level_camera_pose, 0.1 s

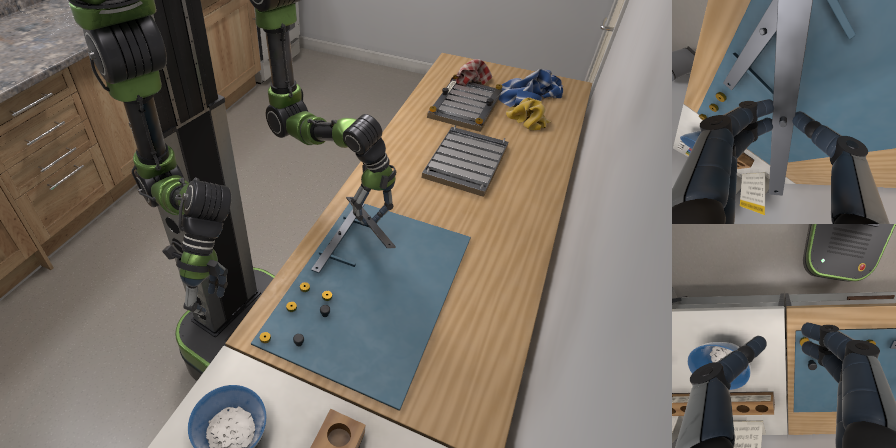R -276 869 671, 0 100 0, 38 0 93, 39, tips 0 -28 145, 12 27 147, -12 27 147. L 87 919 980, -19 92 -34, 93 28 23, 19, tips 0 18 145, 12 -18 147, -12 -18 147. Base. Camera 1904, 0 69 72, 100 0 0
R431717418500600500538500593039t500500500i500500500m500500500 L522730495481592466593528523019t500500500i500500500m500500500 B500500500

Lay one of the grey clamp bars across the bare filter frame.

Ri500499500 L528727494485586452577541549004t500486495i500513496m500513496
